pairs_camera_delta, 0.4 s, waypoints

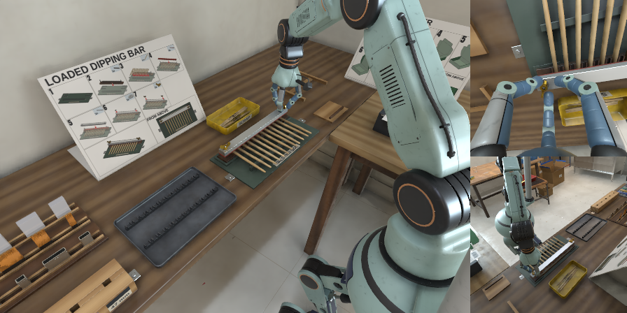R 164 -177 1040, -2 73 68, -99 7 -10, 23, tips 0 -20 147, 17 9 147, -17 10 146. Base. Camera 634, 2 -73 -68

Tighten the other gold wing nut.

position x=-5 y=-3 z=+4 rotation rx=-0.7 ry=+34.2 rz=+32.0 grip=-1 thumb thumb_x=+0 thumb_y=+0 thumb_z=+0 index index_x=+1 index_y=+1 index_z=+0 middle middle_x=+0 middle_y=+0 middle_z=+0 | base forward=+0 left=+0 turn_left=+0.0
